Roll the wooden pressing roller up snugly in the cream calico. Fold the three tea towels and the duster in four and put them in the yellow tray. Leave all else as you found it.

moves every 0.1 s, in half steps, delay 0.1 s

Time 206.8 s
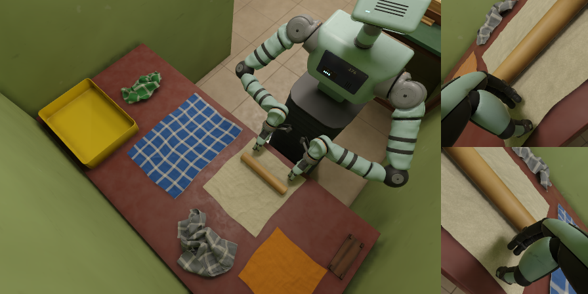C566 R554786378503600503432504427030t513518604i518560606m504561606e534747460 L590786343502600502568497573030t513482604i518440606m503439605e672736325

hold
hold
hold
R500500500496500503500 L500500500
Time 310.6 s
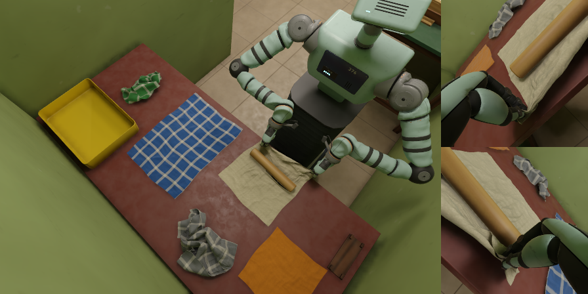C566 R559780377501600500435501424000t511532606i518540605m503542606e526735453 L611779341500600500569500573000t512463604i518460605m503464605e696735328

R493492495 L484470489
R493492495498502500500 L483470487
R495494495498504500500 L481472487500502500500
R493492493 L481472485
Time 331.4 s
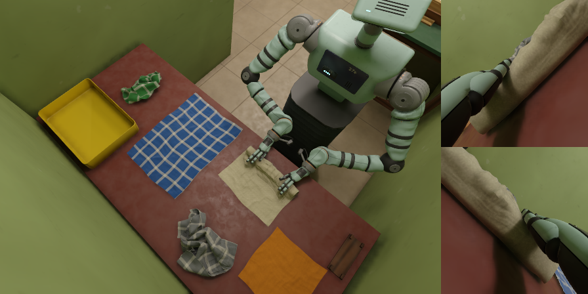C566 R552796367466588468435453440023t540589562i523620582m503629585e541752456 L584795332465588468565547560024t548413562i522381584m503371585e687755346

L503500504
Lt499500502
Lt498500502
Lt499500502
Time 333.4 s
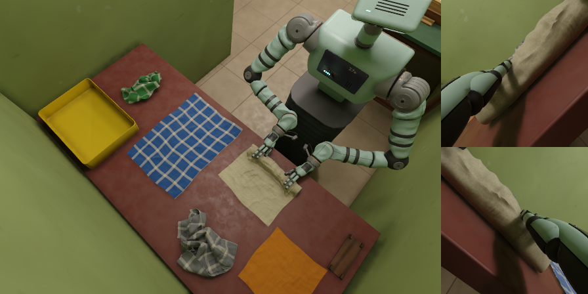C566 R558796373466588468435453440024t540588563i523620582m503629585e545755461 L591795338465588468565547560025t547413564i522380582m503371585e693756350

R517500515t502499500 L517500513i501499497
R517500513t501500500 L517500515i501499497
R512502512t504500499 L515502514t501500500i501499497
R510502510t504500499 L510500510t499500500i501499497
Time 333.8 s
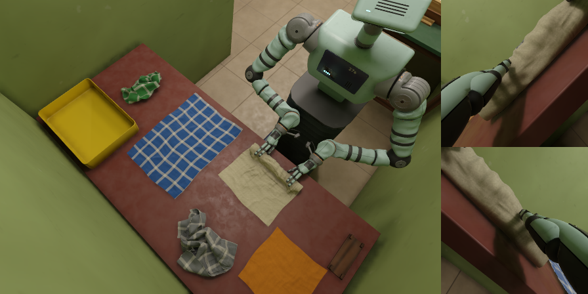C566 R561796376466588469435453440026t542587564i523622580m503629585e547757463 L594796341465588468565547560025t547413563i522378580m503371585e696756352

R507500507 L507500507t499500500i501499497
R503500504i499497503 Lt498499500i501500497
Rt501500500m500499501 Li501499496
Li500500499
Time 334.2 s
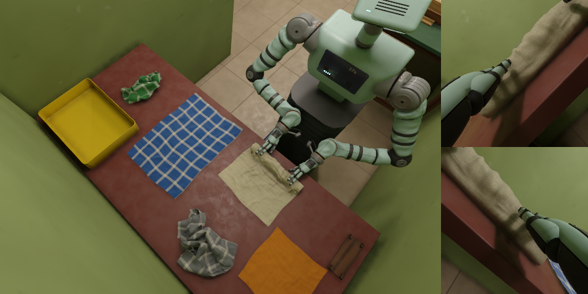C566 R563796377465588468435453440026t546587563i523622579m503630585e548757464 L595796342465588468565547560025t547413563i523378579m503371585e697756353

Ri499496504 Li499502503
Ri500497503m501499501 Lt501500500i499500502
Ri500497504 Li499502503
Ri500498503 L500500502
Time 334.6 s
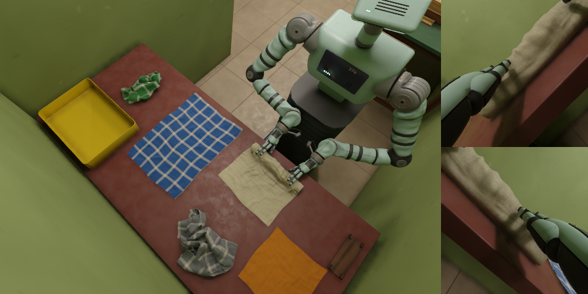C566 R563796377465588468435453440026t547587563i523621580m504629586e548757464 L595796342465588468565547560025t547413563i522378580m503371585e697756353

L500502502t499500500
Ri499496505 Lt501500500i500501502
R500502500 Lt500500499
Ri499495505 Lt501500500i501503503
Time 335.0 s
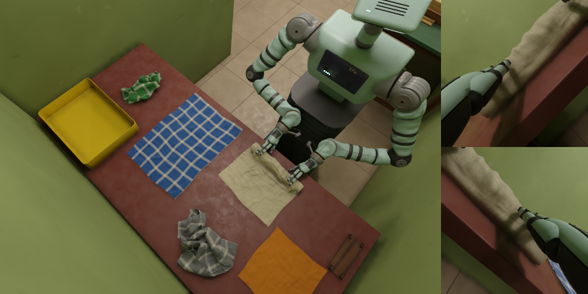C566 R563796377465588468435453440026t547587563i522622580m504629586e548757464 L595796342465588468565547560026t547413562i522377579m503371585e697756353

R500500502 L500500500i501502503
Ri500495506m499500500 Li501503503
Lt499500500i500504504
Ri500495506 L500500502i500505505
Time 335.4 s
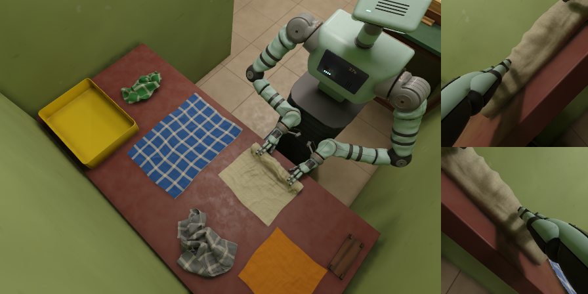C566 R563796377465588468435453440026t547587563i522622580m504629586e548757464 L595796342465588468565547560026t547413562i523378579m503371585e697756353

Ri500494506
Li500504505
Ri500494506 Li500505505
Li500505506
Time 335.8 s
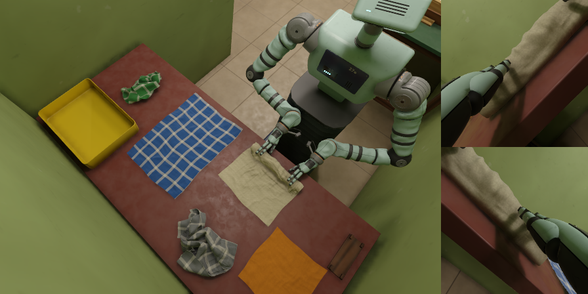C566 R563796377465588468435453440025t547587563i523621580m503629586e548757464 L595796342465588468565547560025t546413562i523378580m503371585e697756353

Ri500494507
R500500500 L500500500i500505506
R498500498 L498500498
R493502495 L495502497
R490502492 L491502493i500505506
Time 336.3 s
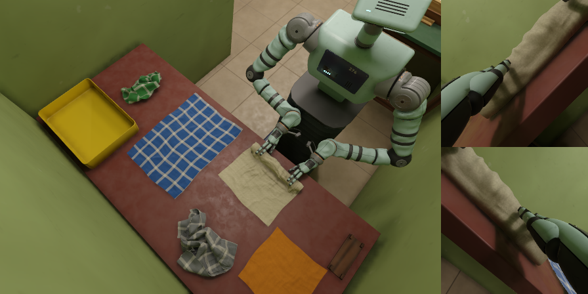C566 R562796377465588468435453440025t547587563i523621581m503629586e548757464 L594796342465588468565548560025t546413562i522379581m503371585e697756353

R490500492i499494506 L488500492
R488502490 L488500492i500506506
R488502490 L490500490
R488502492i500496504 L490500492
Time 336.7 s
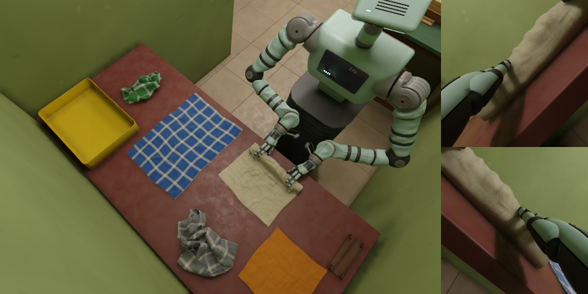C566 R560796375465588468435453440024t547587563i522619583m503629586e547757463 L592796340465588468565548560025t546413562i522380582m503371585e695756352

R488502492i500497503 L488502492
R488502490i500498502 L488502490i500502503
R488502490i500499501 L488500490t501501501
R488502490i501500500 L488500490t501501502i500501501
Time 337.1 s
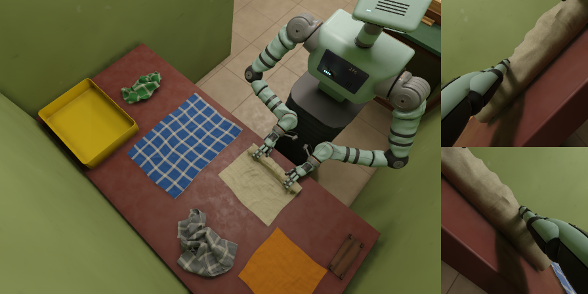C566 R558796373466588468435453440022t547588561i522617585m503629586e546756461 L590796338465588468565548560023t546412561i522382584m503371585e693756351

R486502490i501501499 L488502490i500501501
R486502490i500503497 L488502490t499501503
R488502490t501498503i500503497 L488500490t500502503i500498497
R488502492t501498504i500503497 L488500490i500497497
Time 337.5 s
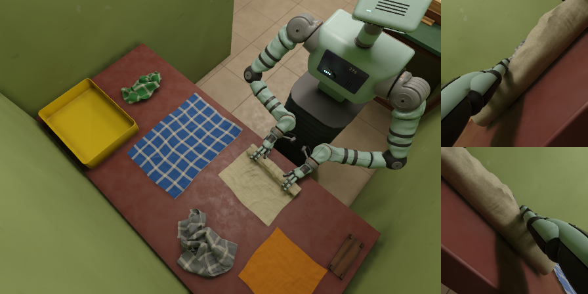C566 R555796370466588468435453440022t546589560i523618584m503629586e545755460 L588796336464588468565548560022t547412561i522383585m503371585e691756350

R488502492 L490502490t500502504i500497497
R488502492 L490502490
R488502490t501497504 L490502490
R488502490 L488502490
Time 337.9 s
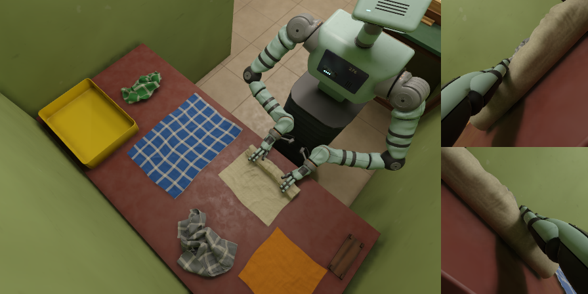C566 R553796368466588468435453440024t547588561i523621581m503629586e544754459 L585796334464588468565548560024t547412561i523379582m503371585e689756349

R488502490t501497505 L488502490t500502504
R486504490 L488502490t501503504
R486504490 L490502488
R486504490t500497504 L490502488t501503504
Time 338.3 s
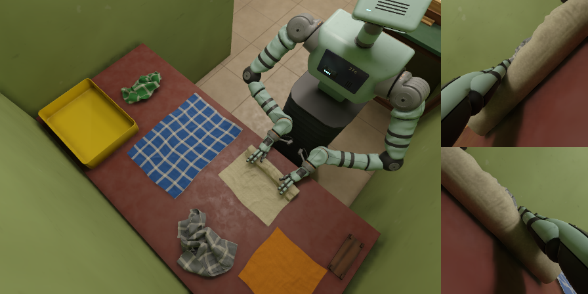C566 R551795366466588467435453441025t547587562i523621581m503629586e543753457 L583795332465588468565547560025t547413562i523379582m503371585e686756348

R486504490t500497504 L488502490t500502503
R486504492 L490502492
R491504493t501498503 L493504493
Rt500499502
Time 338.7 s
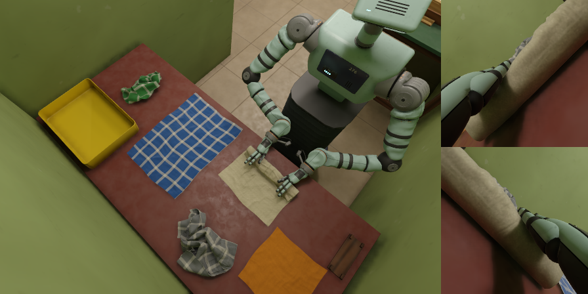C566 R548795364466588468435453441026t546586564i523621581m503629586e542752456 L580795329465588469565547560025t546413564i523379582m503371585e684756346

Rt500499502 Lt501501501
Rt500499502
Rt501499502 Lt502501501
R496504501 L500502500
R493504497t501498502 L495502497
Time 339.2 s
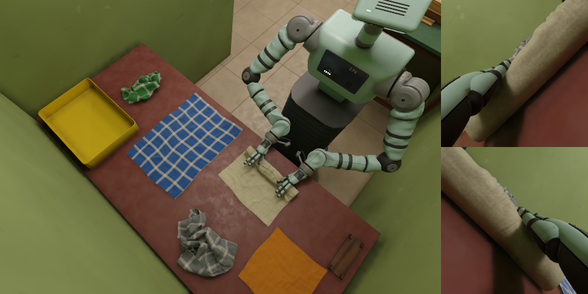C566 R548795364466588468435453440025t547587563i523621581m503629586e542752456 L580795329465588469565547560025t547413563i523379582m503371585e684756346

R489504494t501498502 L490502492
R486502490 L488502490t501502502
R486502488t501499501 L488500488
R486500488 L486500488t501501501
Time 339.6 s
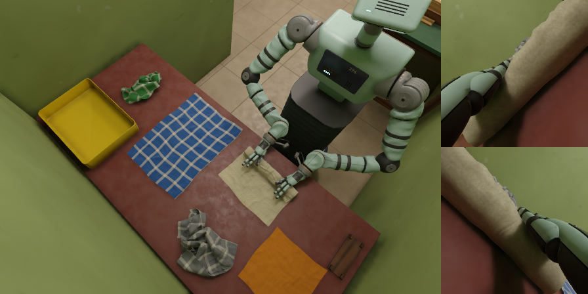C566 R546795362466589468435454440026t546587564i523621581m503629586e541751455 L578795327465588469565547560025t547413563i523379582m503371585e682755346

R485500486t500500501 L484502489
R485502486 L486500488
R486502488t501500500 L486500488
R484502489 L485502486
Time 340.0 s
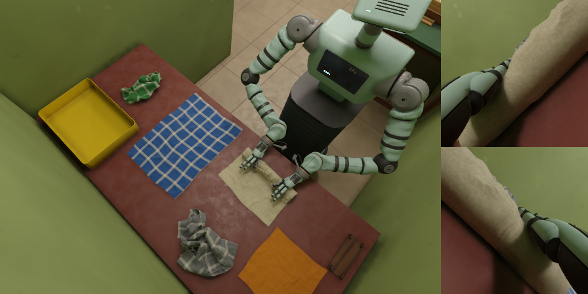C566 R542795359466589468435454440026t547586564i523621581m503629586e540750452 L575795324465588469565547560026t548414564i523379582m503371585e678755344

R483502487 L485502486t499499500
R483502487t501500499 L485502486t499499499
R483502487 L485502486t500499499
R483502487t500500499 L485500486
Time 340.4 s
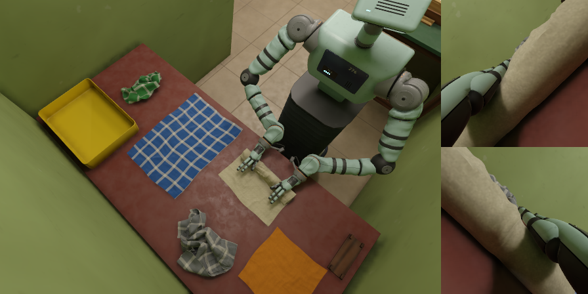C566 R539795356466589469435454440026t547587563i523621581m503629586e540749450 L572795321465588469565547560025t547413563i523379582m503371585e676754343

R485502486 L485500486t501500499
R486500488 L485500486t499500500
R486500488t499500500 L485500486t500500499
R485500486t501500500 L486500488t499500500
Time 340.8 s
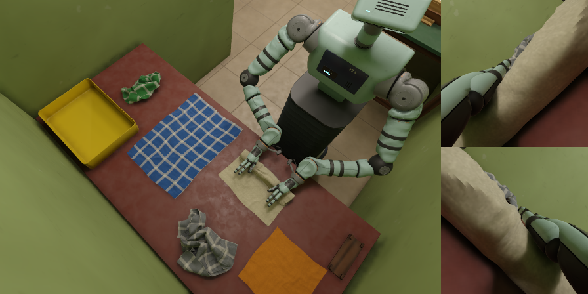C566 R536795353466589469434454440025t546587562i523621581m503629586e539747448 L568795318465588469565547560025t546413562i523379582m503371585e672753342

R486500488t503499500 L486500488
R484500489t501500500 L484500489
R483500487 L484500489
R486500488 L486500488
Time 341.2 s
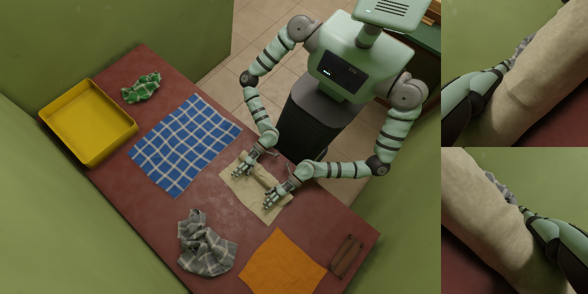C566 R533795349466589469435454440025t548587562i523621581m503629586e539746445 L565795315466589469565546560025t546413562i523379582m503371585e668752341

R486500488t499500500 L486500488
R483502487t499500500 L486498488
R484500489 L486500488t501500500
R486500488t501500500 L483500487
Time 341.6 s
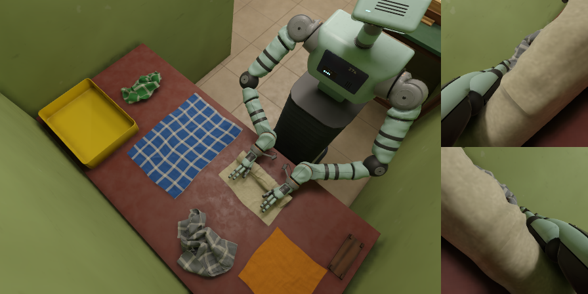C566 R530795347466589469435454440025t546587562i523621581m503629586e538745443 L562795312466589469565546560025t546413562i523379582m503371585e666751341

R486502488t500500501 L486500488
R488500490t499500500 L488498492
R491500493 L491498493
Rt499500500 Lt500500501
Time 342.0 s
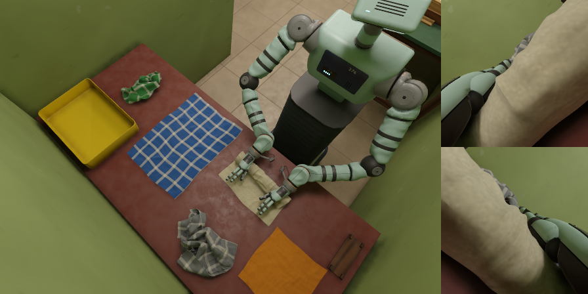C566 R527795344466589469434454440025t546587563i523621581m503629586e538744441 L559795310466589469565546560025t547413562i523379582m503371585e663750340

hold
hold
R500488502 L502488502
R503478504t501500500 L503478504
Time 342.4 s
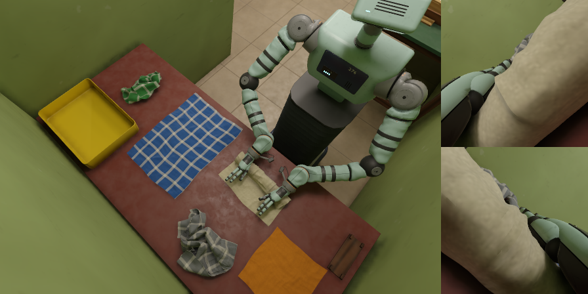C566 R527795344466589469435454440025t546587563i523621581m503629586e538744441 L559795309466588469565547560025t548413563i523379582m503371585e662750340

R510474510 L510474510
R522476521 L522474521
R531484529 L531482529
R537492536498500500500e502514524 L538492534e536510506
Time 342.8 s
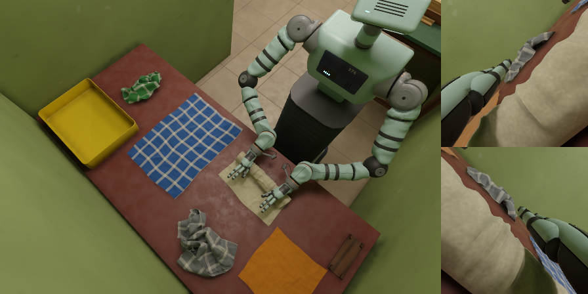C566 R531790348466589469435454440025t547587563i523621581m503629586e538745445 L563790313465588468565547560025t548413563i523379582m503371585e668751340

R539496538e504514526 L541496537e536510508
R541498536e508518525 L541498537e537512512
R541498536e512518524 L539498538e535512516
R539500536e512518524 L536500534e531510517
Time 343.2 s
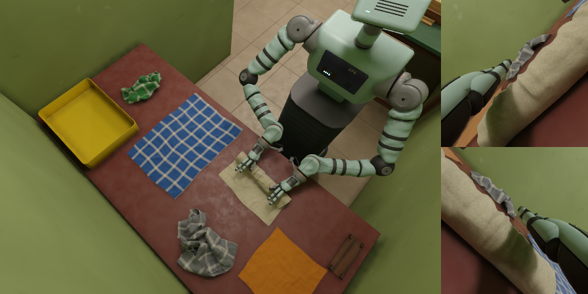C566 R540790356466588468435453440025t547587563i523621581m503629586e539749452 L572790321465588468565547560025t548413563i523379582m503371585e677754343

R525508524 L525508524e519508513
R510516510500500502500 L512516512
R505512503 L503512504
hold
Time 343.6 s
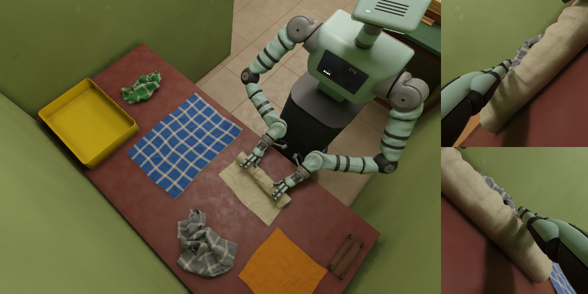C566 R543793359465588468435453440025t547587563i523621581m503629586e541751454 L575792325465588468565547560025t548413563i523379582m503371585e680755345

L500498502500500498500
L502496502
hold
hold
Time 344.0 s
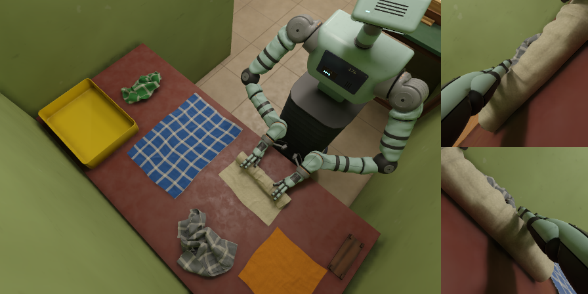C566 R543793359465588468435453440025t547587563i523621581m503629586e541751454 L575793324466589468565546560025t548413563i523379582m503371585e679755345

R500500500 L500500502
R500504500 L500504500
R500504502 L500506500
R500504502500500498500 L502504502500498500500
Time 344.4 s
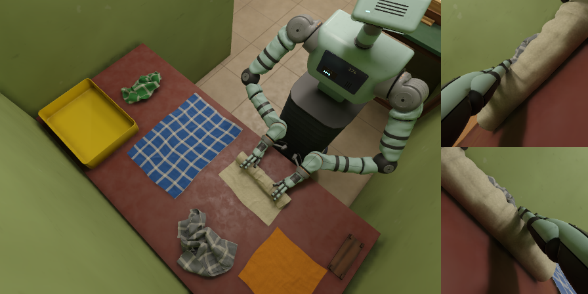C566 R543794359465588468435453440025t547587563i523621581m503629586e541751454 L575793324466589468565546560025t548413563i523379582m503371585e679755345

R500504502 L502504502
R500504502 L500504502
R500502502 L500502502
hold
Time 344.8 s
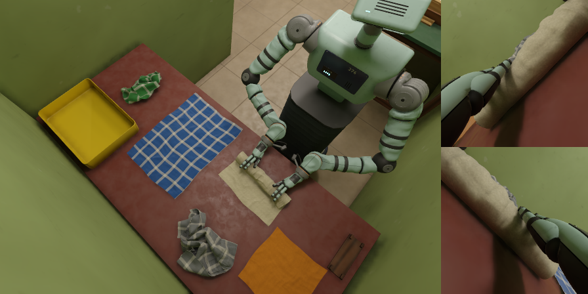C566 R543795359466588468435453440025t547587563i523621581m503629586e541751454 L575795324466589468565546560025t547413563i523379582m503371585e679756346

Lt499500500
hold
hold
Lt499500500
Lt498499500
